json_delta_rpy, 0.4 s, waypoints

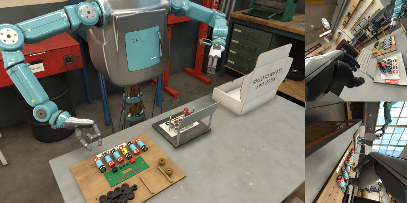R 357 -410 931, 76 1 -65, 13 98 16, 12, tips 15 28 124, 16 66 125, 7 44 74. L 415 165 1084, 24 -31 -92, -56 73 -39, 30, tips 15 -24 124, 24 -69 125, 6 -69 125. Base. Camera 994 -622 1557, -66 51 -55, 61 79 0

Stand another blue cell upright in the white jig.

{"right": {"position": {"x": 5.5, "y": -9.4, "z": -16.7}, "rotation": {"roll": -4.0, "pitch": -5.7, "yaw": 2.4}, "thumb": {"thumb_x": 0.2, "thumb_y": 0.5, "thumb_z": 0.0}, "index": {"index_x": 0.3, "index_y": 0.2, "index_z": 0.4}, "middle": {"middle_x": 0.0, "middle_y": 0.1, "middle_z": -0.1}}, "left": {"position": {"x": 0.1, "y": 0.1, "z": -0.1}, "thumb": {"thumb_x": 0.1, "thumb_y": -0.4, "thumb_z": -0.6}, "index": {"index_x": -0.1, "index_y": 0.0, "index_z": 0.0}, "middle": {"middle_x": 0.0, "middle_y": -0.2, "middle_z": 0.1}}, "base": {"forward": -0.1, "left": -0.2, "turn_left": 0.0}}
